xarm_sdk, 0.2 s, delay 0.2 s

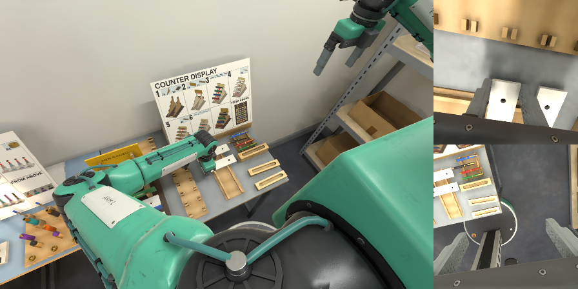R 437 -245 1254, 0 0 -100, 0 -100 0, 110. L 475 136 806, 0 -1 -100, 100 6 0, 40. Base. Camera 120 272 1580, 49 -25 -83, -39 -92 5
right.set_servo_cartesian([437.3, -245.3, 1254.3, -179.9, 0.1, 0.0])
right.set_gripper_position(850)
left.set_servo_cartesian([475.1, 135.7, 806.2, -179.8, 0.4, 93.3])
left.set_gripper_position(305)
base.move(0.0, 0.0, 0.0)

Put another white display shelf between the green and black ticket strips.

right.set_servo_cartesian([437.1, -245.3, 1254.3, -180.0, 0.1, 0.0])
left.set_servo_cartesian([474.5, 140.9, 870.8, -179.9, 0.4, 93.3])
left.set_gripper_position(281)
base.move(0.1, 0.0, 0.0)
